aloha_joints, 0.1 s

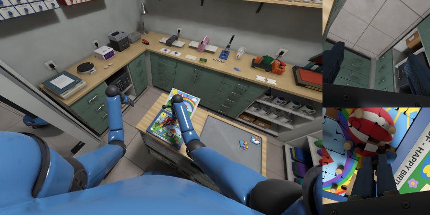R joints -18 27 74 0 -101 98, 568 -54 62, -1 0 -100, 98 17 -1, 10. L joints 14 20 102 5 -102 -14, 591 325 168, 35 -1 -94, 3 100 0, 94. Torso joints 765. Base. Camera 104 8 822, 59 6 -81, 9 -100 0
[0.249, 0.347, 1.785, 0.094, -1.789, -0.242, 1.00, -0.320, 0.466, 1.295, -0.001, -1.768, 1.717, 0.11, 0.765, 0.000, 0.000, 0.000]

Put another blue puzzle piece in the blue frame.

[0.250, 0.347, 1.784, 0.095, -1.789, -0.242, 1.00, -0.321, 0.471, 1.264, -0.001, -1.739, 1.723, 0.00, 0.765, 0.000, 0.000, 0.000]
